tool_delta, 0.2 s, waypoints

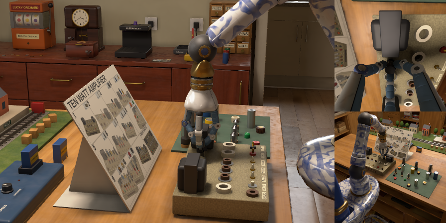R 90 495 1333, 0 100 0, 77 0 -64, 17, tips 0 -16 146, 14 8 146, -15 8 146. Base. Camera 594, 0 30 96, 100 0 0

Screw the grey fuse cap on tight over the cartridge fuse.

R500500506500500500485t500509496i489493494m510494495 B500500500
